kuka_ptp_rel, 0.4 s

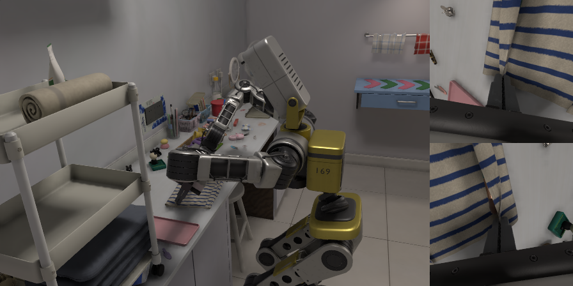R joints 112 21 -116 114 68 -64 3, 466 -36 797, 51 6 -85, 85 11 52, 2. L joints 111 42 -118 129 61 -73 10, 435 155 789, 52 6 -85, -85 -10 -52, 2. Torso joints 235. Base. Camera -159 1219 1492, 35 -86 -37, -93 -36 -6

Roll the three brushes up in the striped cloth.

R: PTP_REL {A1 0.07, A2 0.11, A3 0.05, A4 0.30, A5 0.01, A6 -0.09, A7 0.14}
R: GRIP(16.8)
L: PTP_REL {A1 0.11, A2 -0.06, A3 0.02, A4 0.36, A5 0.07, A6 -0.14, A7 0.31}
L: GRIP(16.8)
